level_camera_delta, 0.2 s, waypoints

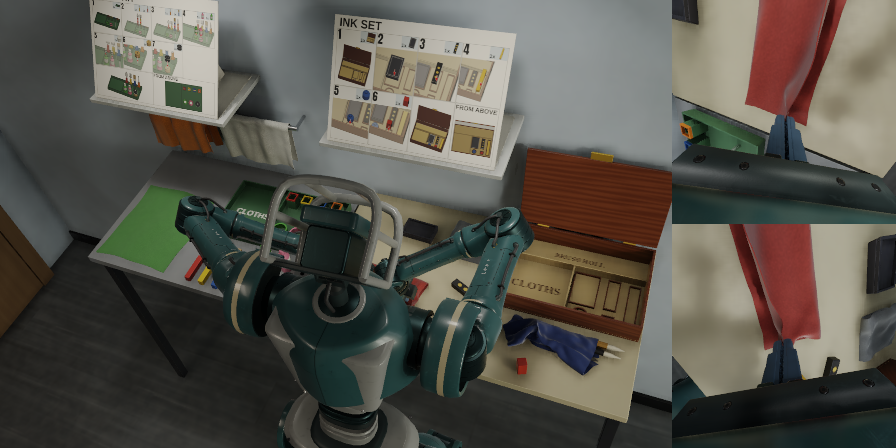R -35 1458 1006, 14 92 35, 43 -38 82, 2. L -215 1461 1106, 15 92 35, -43 38 -82, 2. Base. Camera 1512, -11 75 65, 99 15 0

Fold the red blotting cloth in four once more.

R498514496505500498498 L497513496504500498498 B500500500
